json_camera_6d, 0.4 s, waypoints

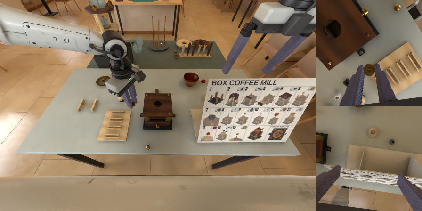R 299 -122 377, 0 58 81, 100 0 0, 128. L -120 -11 514, 0 59 81, -48 71 -52, 23. Base. Head 0 54. Camera 538, 0 -58 -81
{"right": {"position": [0.299, -0.122, 0.377], "rotation": [-0.004, -0.813, 0.582, 1.000, -0.003, 0.002], "gripper": 0.128}, "left": {"position": [-0.120, -0.011, 0.514], "rotation": [0.878, 0.388, -0.280, -0.478, 0.709, -0.518], "gripper": 0.023}, "base": [0.000, 0.000, 0.000], "head": [-0.001, 0.949]}

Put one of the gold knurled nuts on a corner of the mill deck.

{"right": {"position": [0.299, -0.122, 0.378], "rotation": [-0.004, -0.813, 0.582, 1.000, -0.003, 0.003], "gripper": 0.128}, "left": {"position": [-0.078, -0.064, 0.527], "rotation": [0.998, -0.053, 0.037, 0.065, 0.808, -0.585], "gripper": 0.000}, "base": [0.000, 0.000, 0.000], "head": [-0.002, 0.948]}
